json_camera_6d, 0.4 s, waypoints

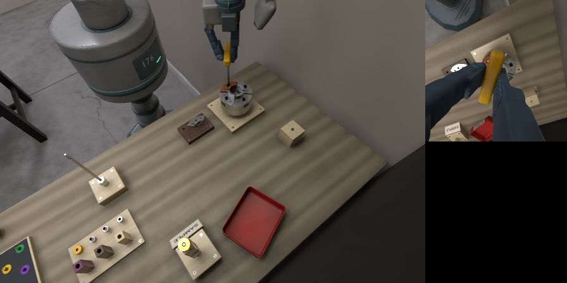R 49 -234 618, 9 51 85, 99 2 -12, 16. Base. Camera 621, -7 -50 -86
{"arm": {"position": [0.049, -0.234, 0.618], "rotation": [0.078, -0.859, 0.506, 0.993, 0.022, -0.115], "gripper": 0.016}, "base": [0.000, 0.000, 0.000]}

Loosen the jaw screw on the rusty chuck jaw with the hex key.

{"arm": {"position": [0.046, -0.229, 0.615], "rotation": [0.821, -0.517, 0.243, 0.567, 0.684, -0.460], "gripper": 0.000}, "base": [0.000, 0.000, 0.000]}
